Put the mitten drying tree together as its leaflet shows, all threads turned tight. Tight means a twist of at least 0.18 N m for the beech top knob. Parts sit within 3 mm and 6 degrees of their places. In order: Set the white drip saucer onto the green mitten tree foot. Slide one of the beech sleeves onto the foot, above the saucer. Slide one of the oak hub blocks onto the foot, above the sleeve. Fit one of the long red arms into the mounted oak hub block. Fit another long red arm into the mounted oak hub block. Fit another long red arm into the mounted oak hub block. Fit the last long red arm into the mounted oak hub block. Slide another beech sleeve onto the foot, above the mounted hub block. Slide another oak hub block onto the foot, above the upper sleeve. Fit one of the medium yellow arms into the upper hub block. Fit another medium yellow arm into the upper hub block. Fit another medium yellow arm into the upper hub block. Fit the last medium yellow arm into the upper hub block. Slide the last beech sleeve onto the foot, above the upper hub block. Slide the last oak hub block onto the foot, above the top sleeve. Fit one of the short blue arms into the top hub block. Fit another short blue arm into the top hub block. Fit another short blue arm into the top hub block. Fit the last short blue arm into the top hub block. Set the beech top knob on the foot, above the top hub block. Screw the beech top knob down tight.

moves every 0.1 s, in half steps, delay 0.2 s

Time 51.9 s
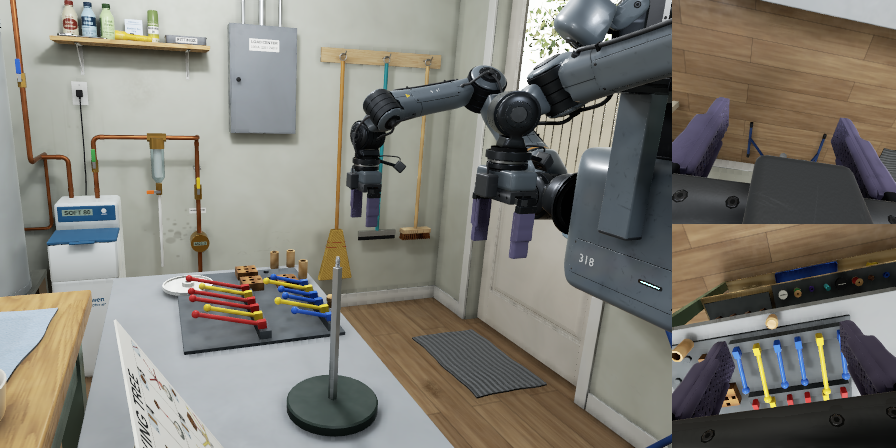C514 R523579564500600500532500405094e595495580 L572561452500600500468500595094e624475392

hold
R500498500 L500498500
R500490500e500490500 L500490500e500490500
R500480500e500480500 L500480500e500480500
R498470501e500470500 L500472500e500470500
R500464500e500464500 L500464500e500464500
R500456500e502458499 L500456500e502458499
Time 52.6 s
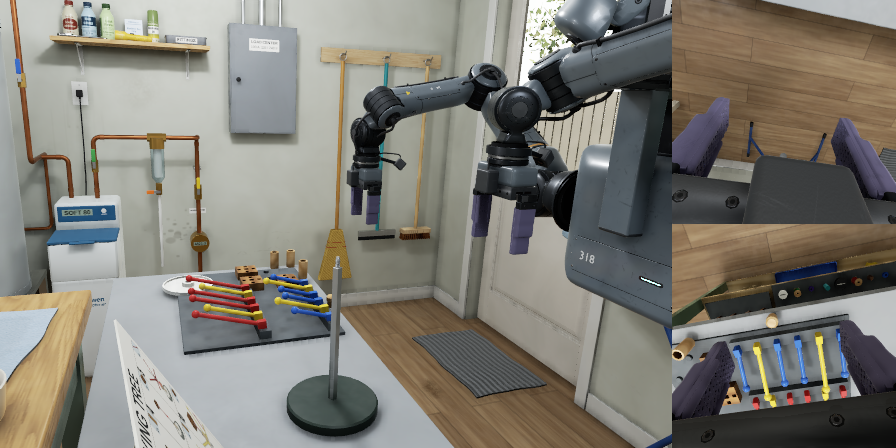C514 R523576564500600500532500405094e595491580 L572558452500600500468500595094e624471392

R500448500e503454497 L500448500e504456500
R500450500e501456497 L500450500e504456500
R500458500e500458500 L500458500e501458502
R500462500e498460501 L500462500e498460501
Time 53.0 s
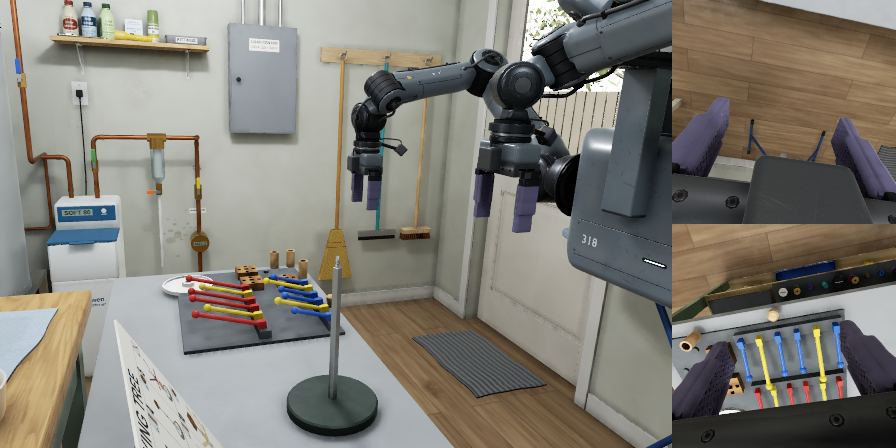C514 R523566564500600500532500405094e596481579 L572548452500600500468500595094e625462392

R500460500e500460500 L500460500e500460500
R500460500e500460500 L500460500e500460500
R500460500e500460500 L500460500e500460500
R500462500e500460500 L500462500e497460499
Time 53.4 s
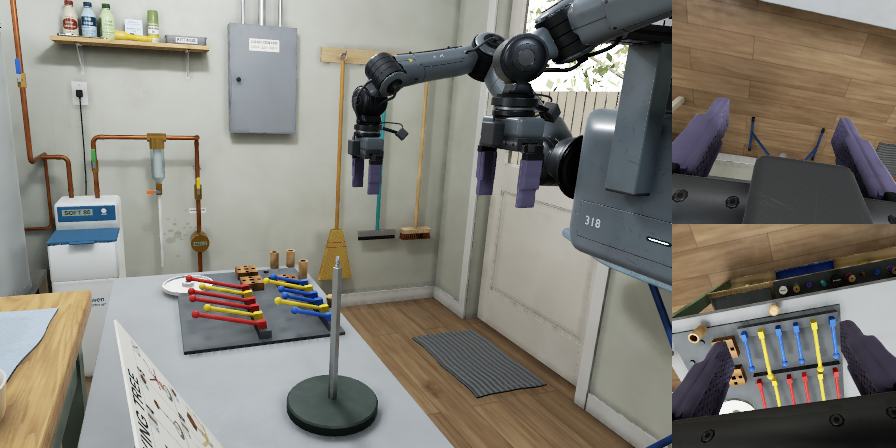C514 R523556564500600500532500405094e596472579 L572538452500600500468500595094e625453392

R500460500e500460500 L500460500e500460500
R500460500e500460500 L500460500e500460500
R500458500e500460500 L500458500e500460500
R500460500e500460500 L500460500e498460501
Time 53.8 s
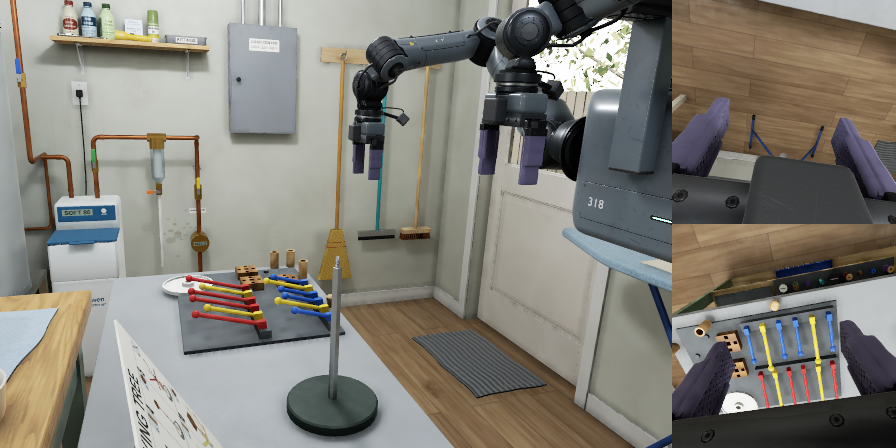C514 R523548564500600500532500405094e596463579 L572530452500600500468500595094e625444392

R500460500e500460500 L500460500e500460500
R500460500e500460500 L500460500e500460500
R500462500e498460501 L500462500e498460501
R500460500e500460500 L500460500e500458500
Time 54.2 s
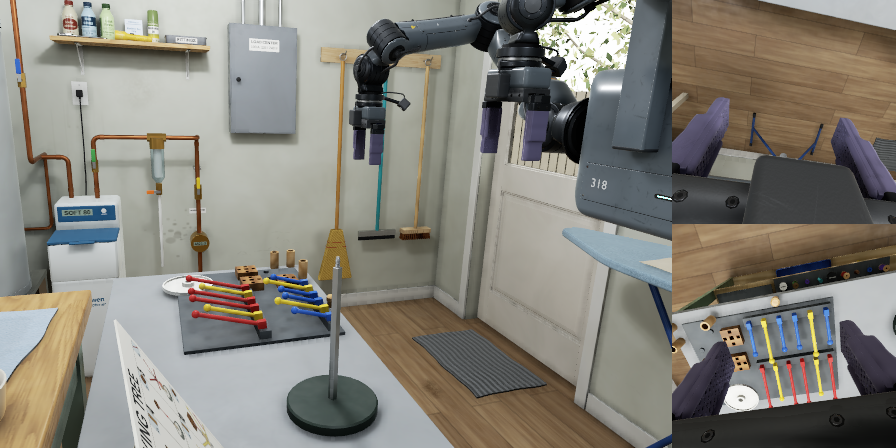C514 R523539564500600500532500405094e596454579 L572521451500600500468500595094e625435392

R500460500e500460500 L500460500e500460500
R500460500e500460500 L500462500e500462500
R500462500e500462500 L500462500e498462501
R500462500e498462501 L500462500e500460500
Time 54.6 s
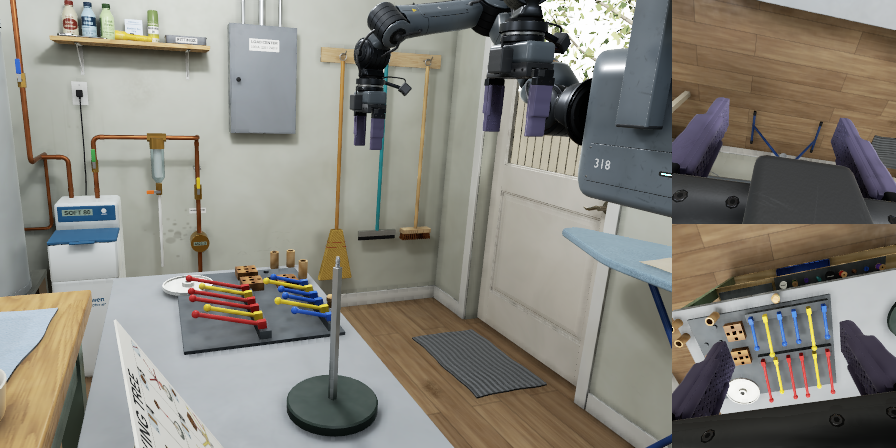C514 R523530564500600500532500405094e596445579 L572512452500600500468500595094e625426392

R500462500e498460501 L500462500e500460500
R500464500e498460501 L500464500e497460499
R500472500e497464503 L500472500e493464499
R500482500e497476503 L500482500e496474500
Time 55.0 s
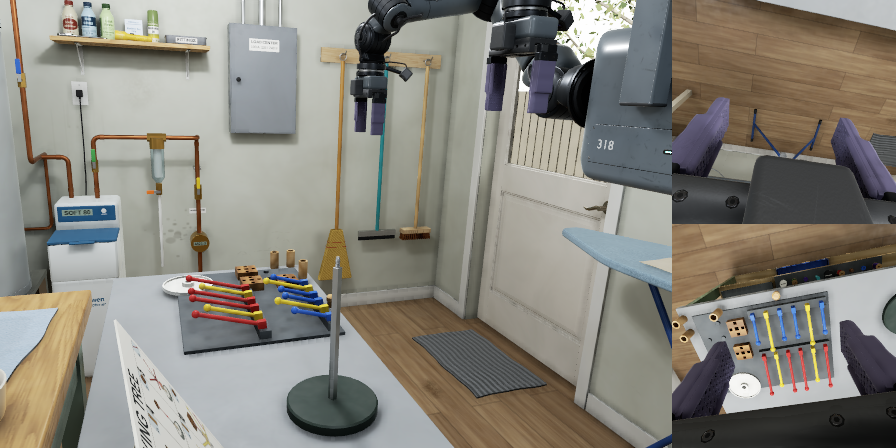C514 R523521564500600500532500405094e596436580 L572504452500600500468500595094e625417392

R500492500 L500490500e500488500
hold
hold
hold
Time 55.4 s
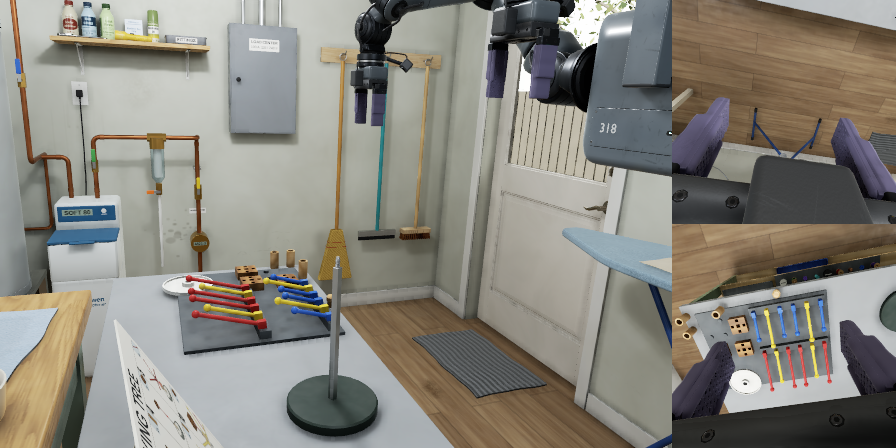C514 R523518564500600500532500405094e595433580 L572500452500600500468500595094e624414392

hold
R500498500
B500496502
L500500500 B502488508
B504477515
B505467521
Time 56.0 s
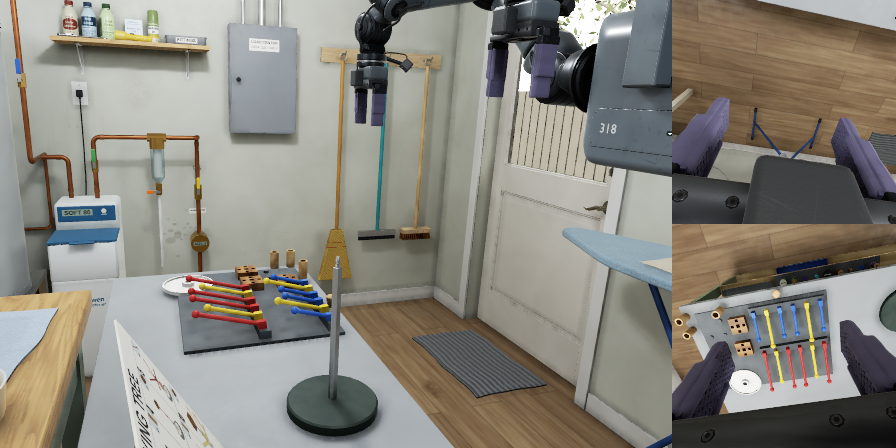C514 R522518564500600500533500406094e593433581 L572500452500600500467500594094e624414394

B506457527
B508449533
B509443537
B510439539
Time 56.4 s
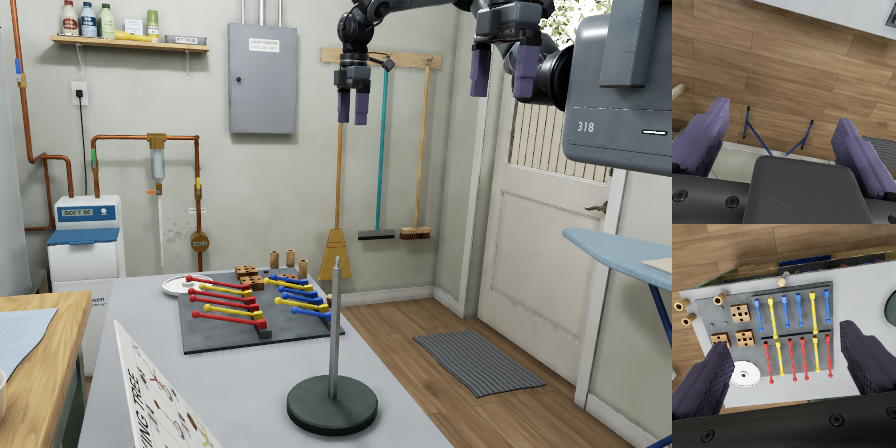C514 R508518569500600500540500408094e575433592 L565500461500600500460500592094e621414408

B511436541
B511436541
B510437541
B510440539
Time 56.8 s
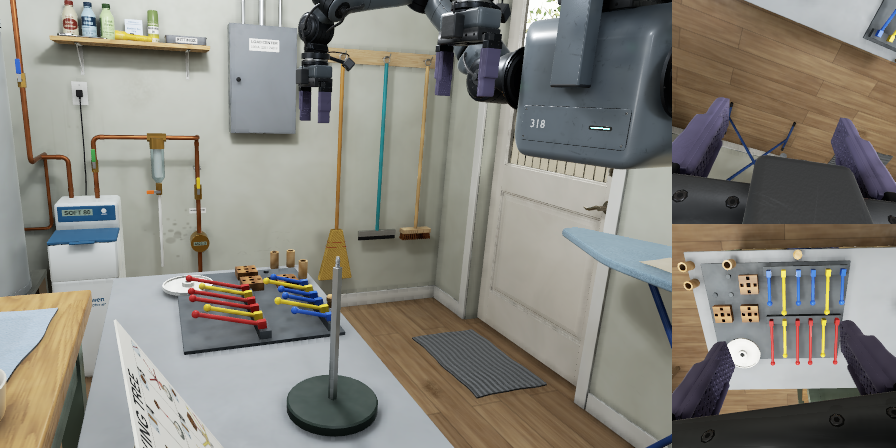C514 R479518575500600500552500415094e546433606 L551500476500600500448500585094e615414429

B509444536
B508450532
B507458527
B505468521
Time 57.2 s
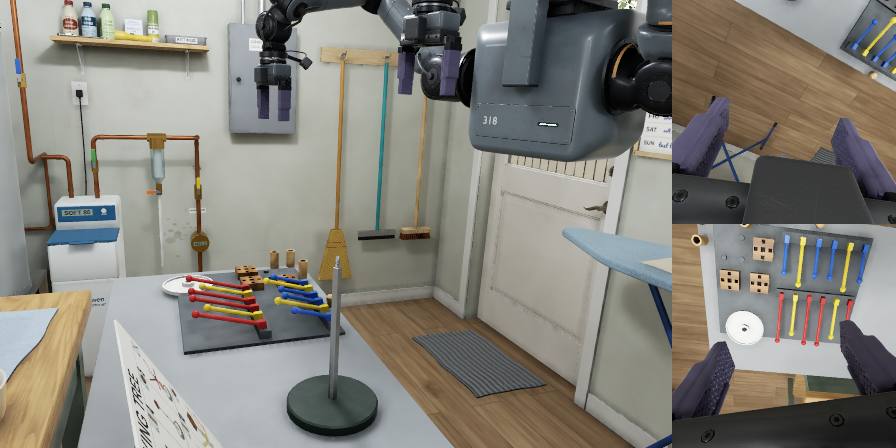C514 R456518577500600500561500421094e519433616 L538500487500600500439500579094e607414448

B503478515
B502488508
hold
hold
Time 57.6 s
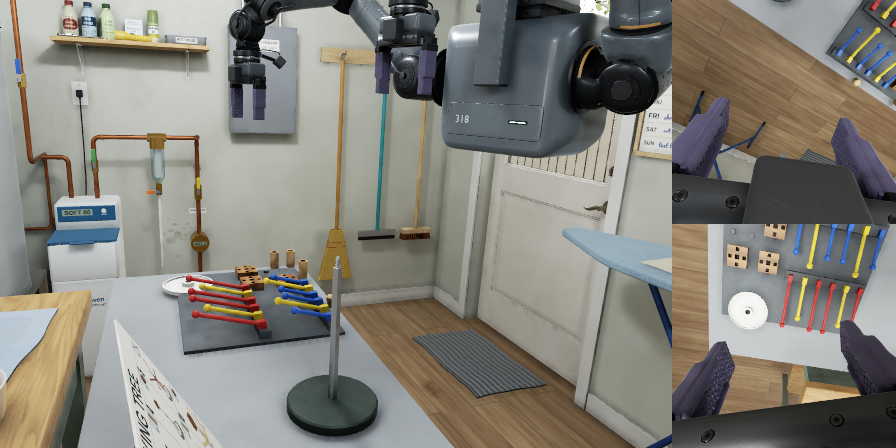C514 R446518577500600500565500424094e507433619 L532500491500600500435500576094e603414455

hold
hold
hold
hold
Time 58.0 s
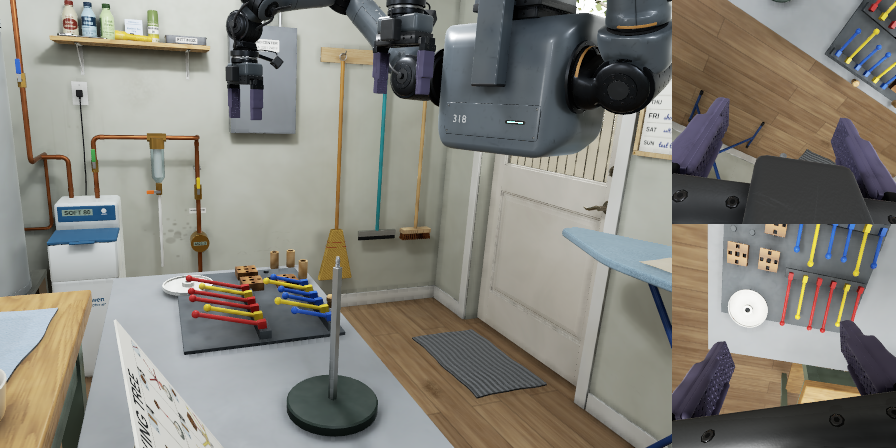C514 R445518577500600500565500424094e507433619 L532500491500600500435500576094e603414455

R497504508
R491508519499500503500
R485516530498500505500
R481524541498498505500e501528532
R479534553498496505500e499538538
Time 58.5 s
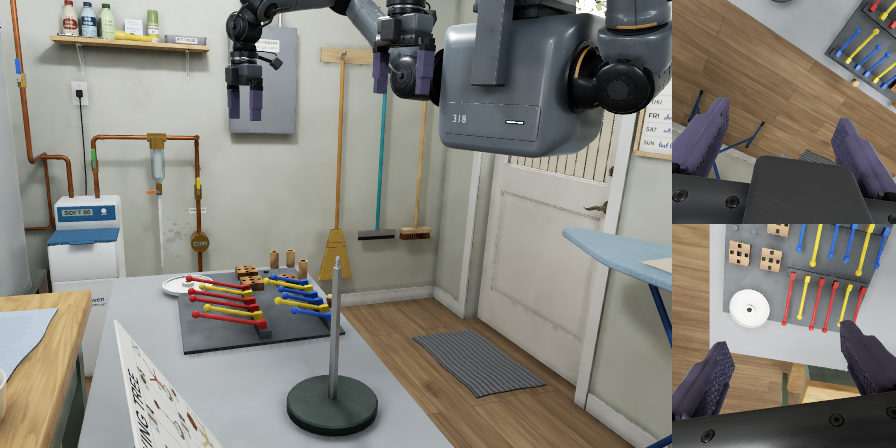C514 R444519580499600499565500424094e507435622 L532500491500600500435500576094e603414455

R476544560499496507500e500544541
R478556566501496508500e499552544
R479570568502492506500e497560545
R483586566504488505500e492570543
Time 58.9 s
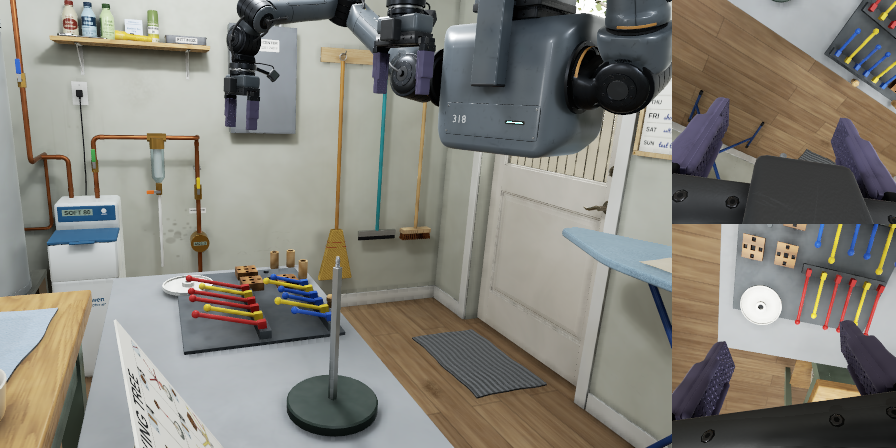C514 R438530594493600498567503426094e507445631 L532500491500600500435500576094e603414455

R487598562506486504500e491578539
R493610551508482503500e488584533
R498620540511476500500e482590525
R501622523514470498500e474588511
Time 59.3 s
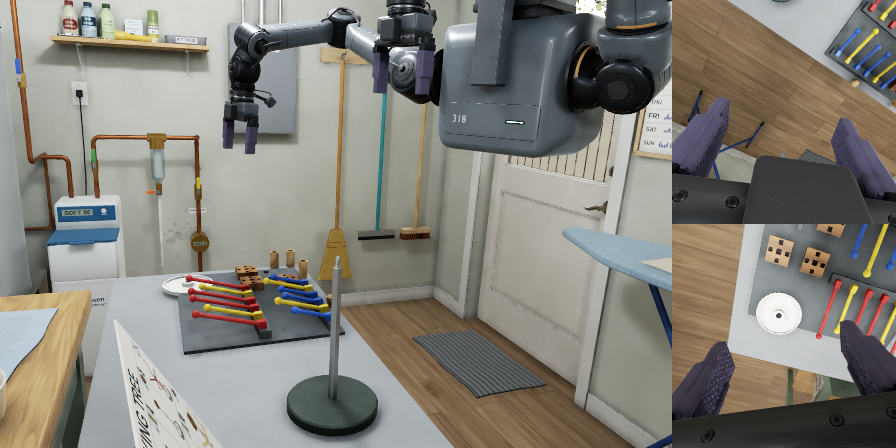C514 R436548606491600500573507432094e505462639 L532500491500600500435500576094e603414455

R501624508516464497500e470590500
R502620495521458498500e465588489
R500612480523454497500e459584476
R496598469525450498500e456574462
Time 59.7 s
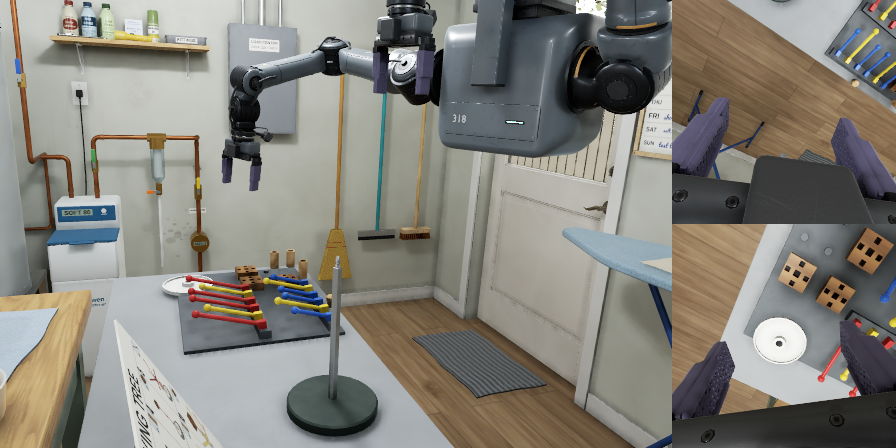C514 R436575610492599509588511454094e498482639 L532500491500600500435500576094e603414455

R491584463528444499500e455568456
R481566456530442500500e455560452
R471550454531442502500e452546440
R462530451534442503500e453530435
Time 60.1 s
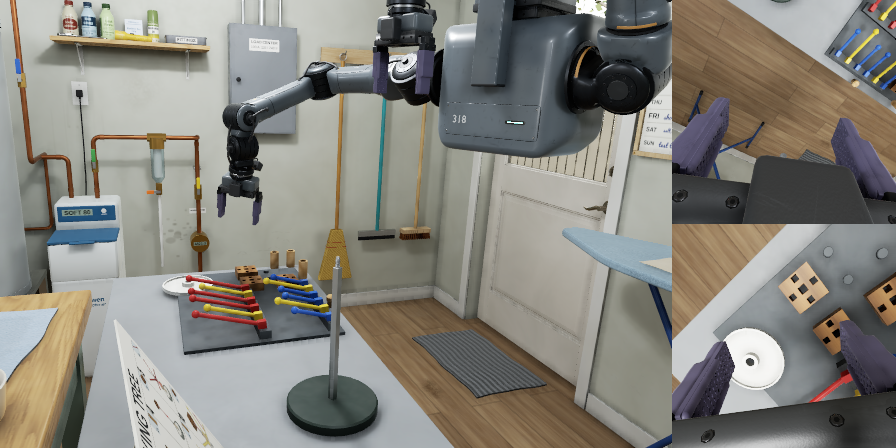C514 R434595603488596524599514494094e489497630 L532500491500600500435500576094e602414455

R455512452535444505500e456520434
R455502456535448507500e461508439
R452490460534452509500e466502441
R451480462530458509500e473498448
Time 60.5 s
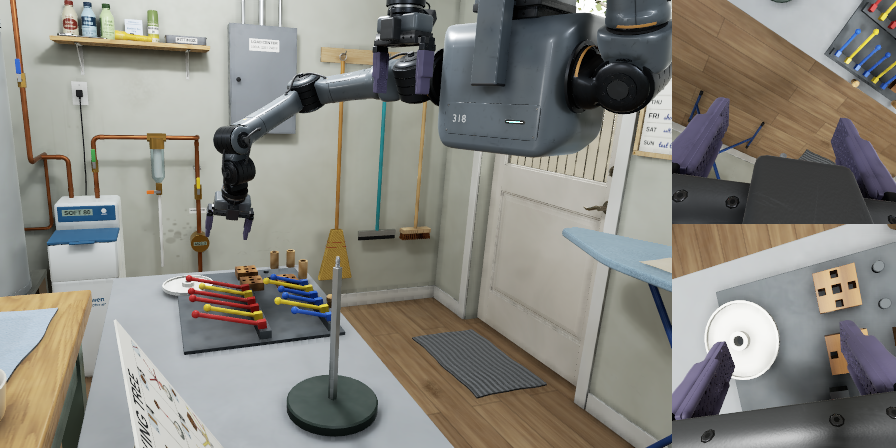C514 R425601592469586540589511544094e479501616 L532500491500600500435500576094e603414455

R455476467527464508500e478494453
R460474472525470509500e482496458
R467476475521476508500e487496469
R475480482516482506500e492496475
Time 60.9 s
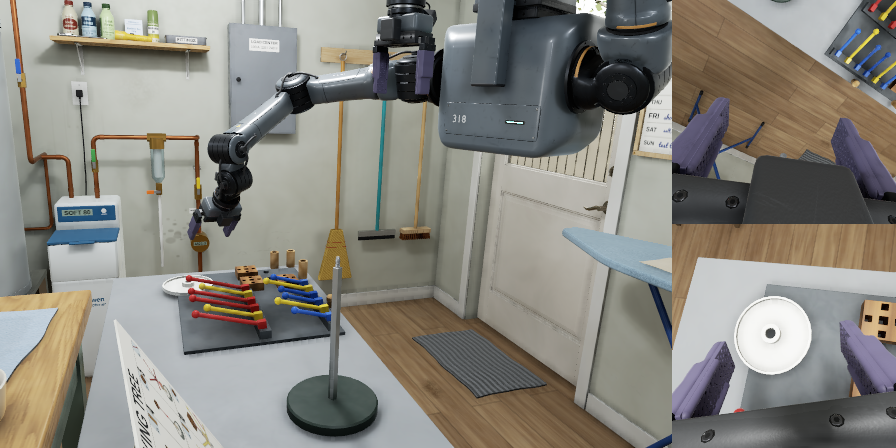C514 R415596585453576546574505567094e474500606 L532500491500600500435500576094e603414455

R483486490511490504500e493494483
R491494495505496502500
R499498498
hold
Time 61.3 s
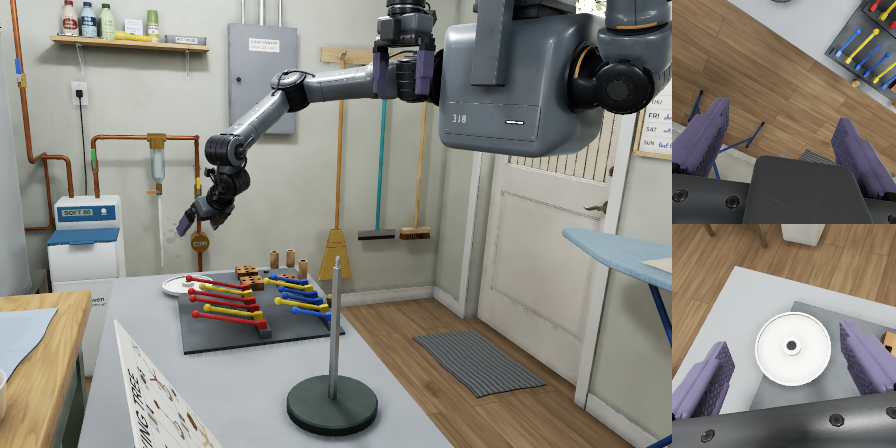C514 R410593581445568548566500575094e472499602 L532500491500600500435500576094e602414455

hold
hold
R500520500500500500460 L495498483501494502500
R500544500500500500460 L490494461504488505500
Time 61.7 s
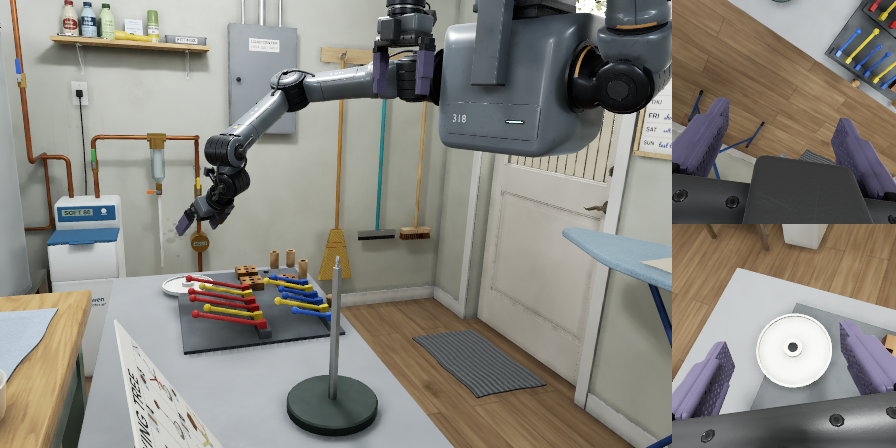C514 R410593582445568548566500575094e472499602 L532500491500600500435500576094e602414455

R502570499500500500460 L487492438508480508500
R500586500 L483490425508476509500
R496592502500498500460 L481492410507472510500
R493586505500498500474 L481492404507468512500
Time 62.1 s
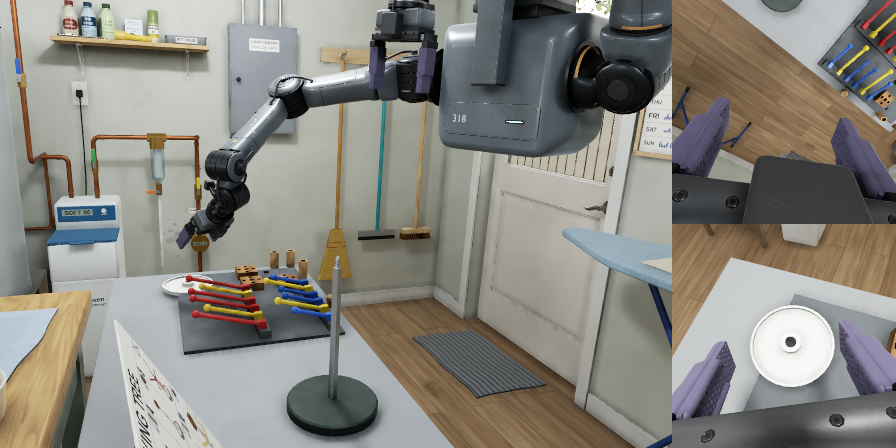C514 R410607582445568548566500575078e472506596 L529499479495600504425493566094e607415447

R494570507 L483494400507468512500
R493548505 L488496396507468510500
R494524502498500501500 L493500397505468511500
L497504397504468509500
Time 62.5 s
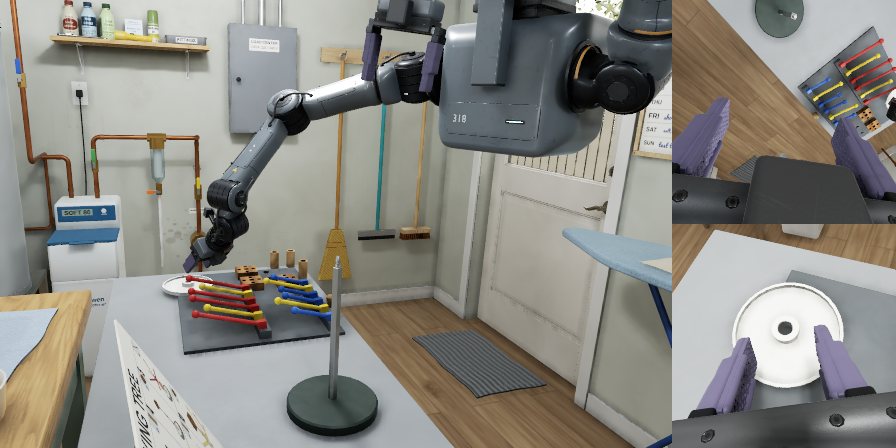C514 R409622583445568548566499576052e472515590 L525497457485599508413483546094e613419436

L502510399503468507500
L509514398503468507500
L516520400504468505500e529534455
L524524403503470503500e527536456
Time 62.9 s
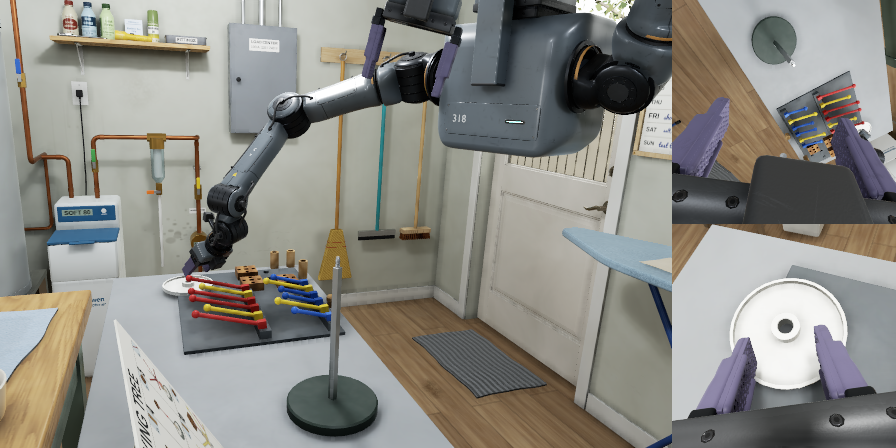C514 R409623583445568548566500575052e473515589 L526499434477597506406476523094e620424427

L531530406503472501500e529534461
L538534410502472499500e530540459
L542538415502470499500e529542461
Re498496494 L546542419503470497500e532544462
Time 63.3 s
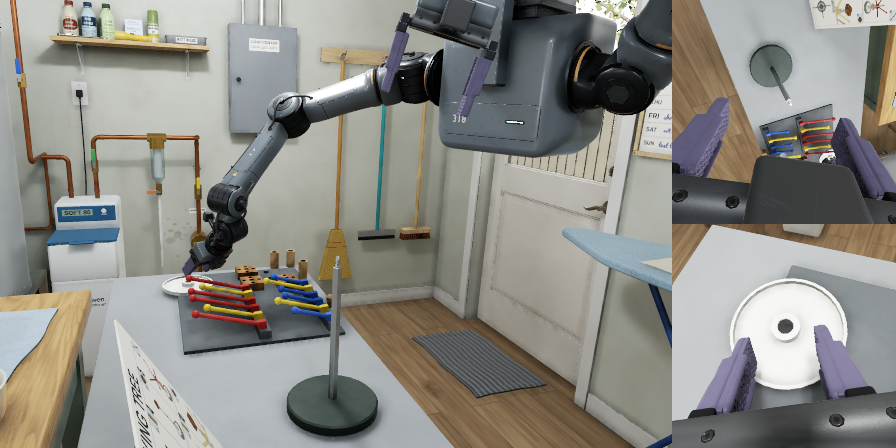C514 R409623583445568548566500575052e473516590 L533506413475597504403475500094e627433417

L551546421502472495500e531546465
L554546423502474495500
R501500502 L558548427502474495500
L560548431502474495500
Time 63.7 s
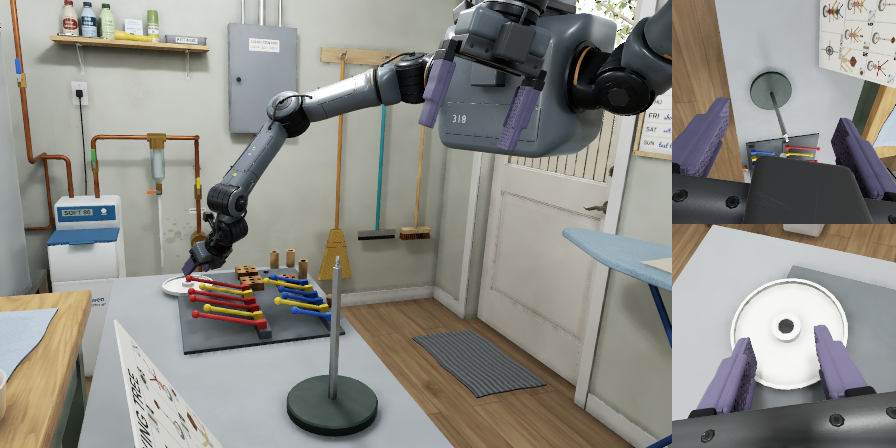C514 R409623583445568548566500575052e472515589 L545517393477597500405478476094e633443409

L562552432504474494500
L561550435504474494500
L558548442502476495500
L552544449502480495500e520534485
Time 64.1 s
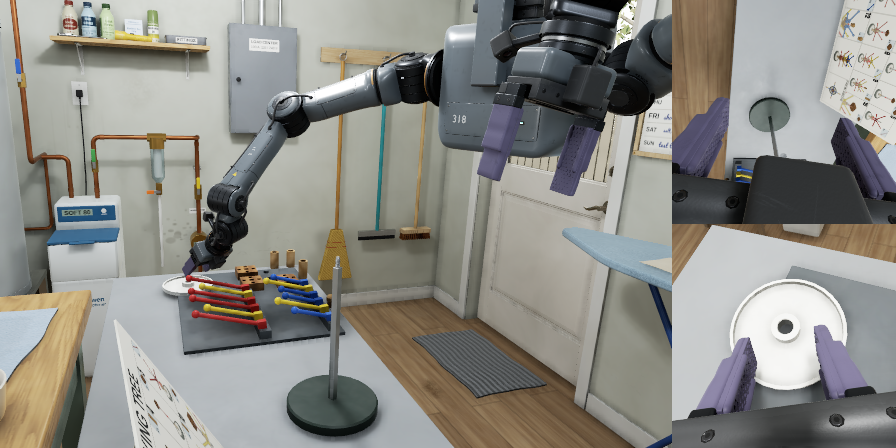C514 R409623583445568548566500575052e472515589 L559528378482598499411483457094e640450406

L540534461502484495500e514528487
L528522473503490497500
L513510486502494499500
L505504496
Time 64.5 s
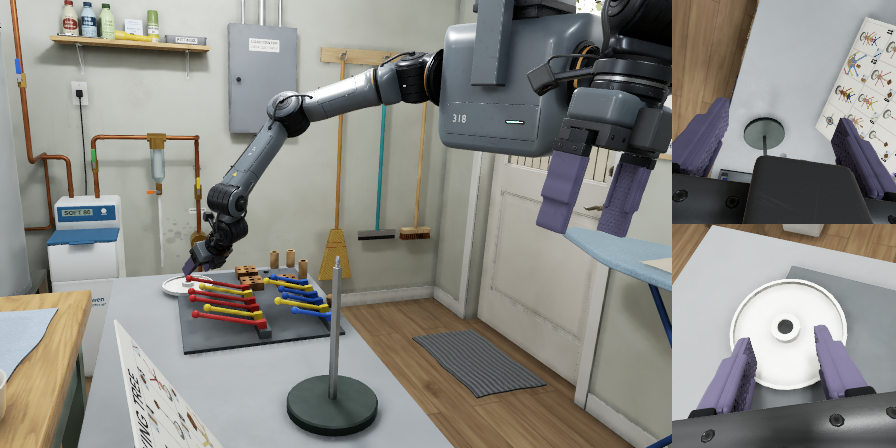C514 R409623583445568548566500575052e472515589 L566534371484599499415486449094e644456403

hold
hold
R489512509
R477526518
R472536525
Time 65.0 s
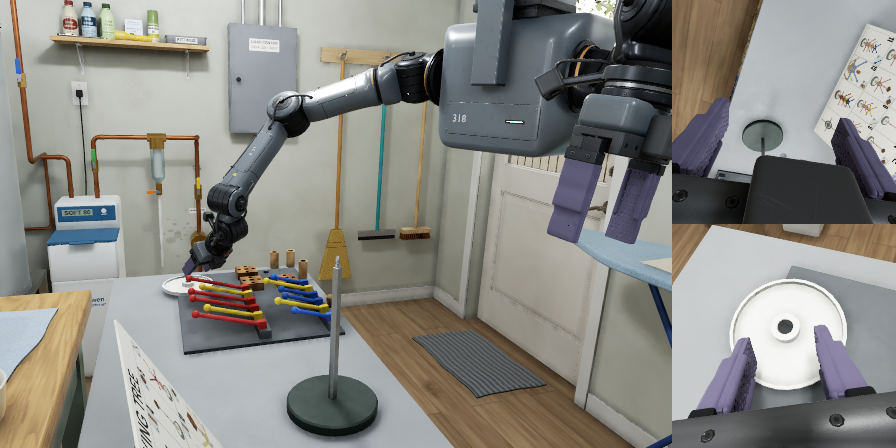C514 R408623583445568548566500575052e472516588 L567534371484599499416486447094e644456403

R468540527
R473534524
R481524517
R489512509
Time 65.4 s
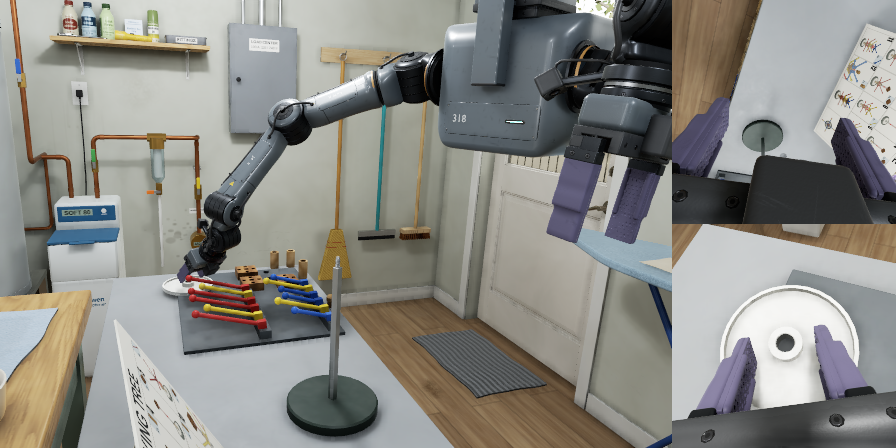C514 R402631589445568548566500575052e474522584 L567534371484599499416486447094e644456403

hold
hold
R499500498500500500460
R499500498500500500460
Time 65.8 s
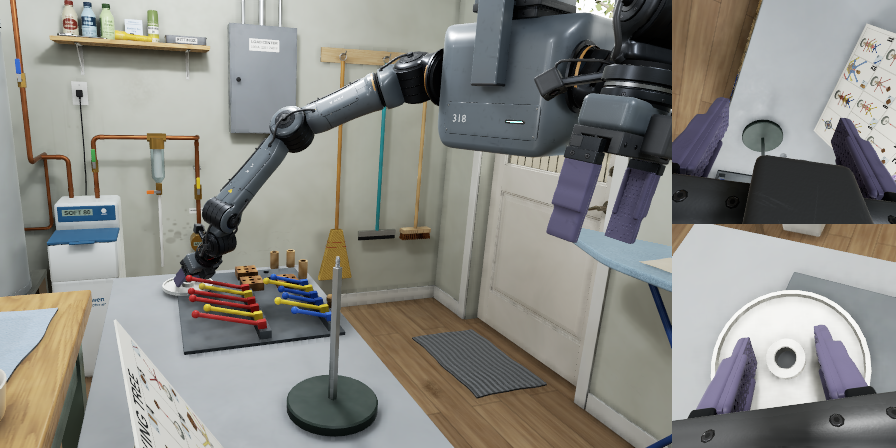C514 R400634591445568548566500575052e475524583 L567534371484599499416486448094e644456403

R500500500500500500460
hold
hold
R502500499500500500461
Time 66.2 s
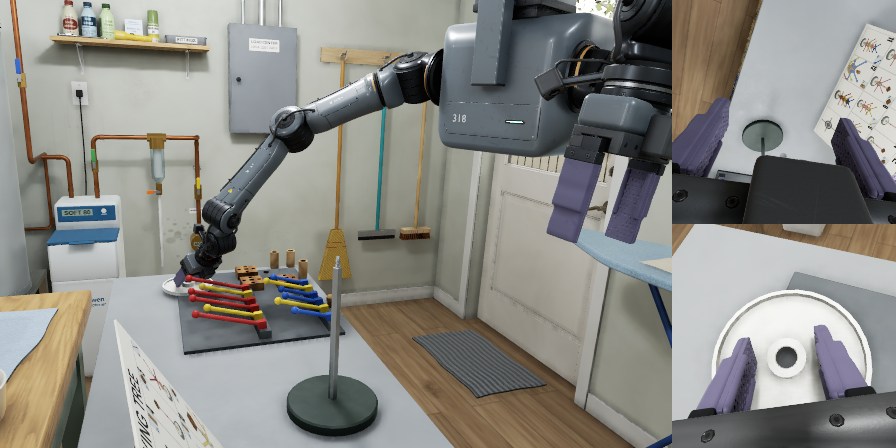C514 R400634591445568548566500575039e475524583 L567534371484599499416486448094e644456403

hold
R500500500
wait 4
R500482500
R499460498
